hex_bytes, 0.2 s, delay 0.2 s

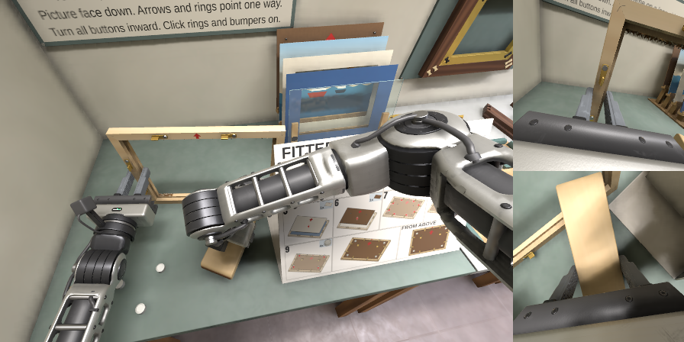R -52 495 235, 10 94 31, 94 2 -35, 71. L -269 409 336, -2 -1 100, 100 0 2, 21. Base. Head 5 50. Camera 533, 0 76 64, 100 0 0

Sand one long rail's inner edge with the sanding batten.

9197FE862800800800712800800800800800800FFF800800800800800
